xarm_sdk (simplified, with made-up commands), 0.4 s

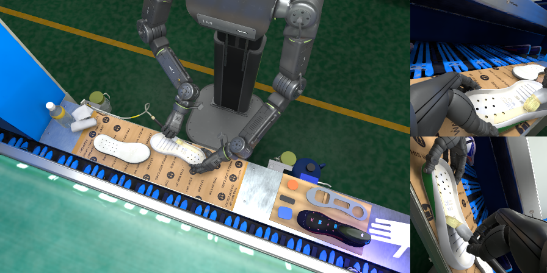R 400 -136 65, 32 -42 -85, 94 23 24, 9, tips 15 25 105, 17 50 105, 3 45 105, -10 41 101, -23 42 92. L 449 3 26, -14 -75 -65, -98 19 -1, 70, tips 13 2 104, 19 -80 106, 4 -81 105, -10 -81 102, -23 -78 91. Base. Camera 781 188 1252, -33 -14 -93, -34 94 -2
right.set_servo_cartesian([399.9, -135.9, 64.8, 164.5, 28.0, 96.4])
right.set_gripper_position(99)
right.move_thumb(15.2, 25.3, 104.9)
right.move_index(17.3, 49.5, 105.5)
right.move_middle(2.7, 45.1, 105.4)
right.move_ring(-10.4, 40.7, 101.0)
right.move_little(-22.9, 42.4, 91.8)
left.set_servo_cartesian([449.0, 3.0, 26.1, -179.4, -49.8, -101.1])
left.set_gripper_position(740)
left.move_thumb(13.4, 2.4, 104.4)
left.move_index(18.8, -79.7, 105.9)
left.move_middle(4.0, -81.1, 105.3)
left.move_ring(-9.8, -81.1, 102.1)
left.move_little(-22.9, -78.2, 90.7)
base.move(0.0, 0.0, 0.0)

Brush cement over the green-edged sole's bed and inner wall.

right.set_servo_cartesian([388.3, -168.2, 66.5, 165.9, 31.0, 97.2])
right.set_gripper_position(0)
right.move_thumb(10.0, 47.7, 97.1)
right.move_index(17.2, 36.7, 100.5)
right.move_middle(3.3, 40.2, 103.0)
right.move_ring(-9.2, 35.2, 98.2)
right.move_little(-22.2, 42.5, 91.0)
left.set_servo_cartesian([449.2, 3.0, 25.4, -179.9, -49.9, -100.7])
left.set_gripper_position(585)
left.move_thumb(14.0, -11.6, 105.4)
left.move_index(18.8, -73.0, 106.7)
left.move_middle(3.9, -76.3, 105.2)
left.move_ring(-9.7, -79.4, 102.3)
left.move_little(-27.4, -78.2, 90.6)
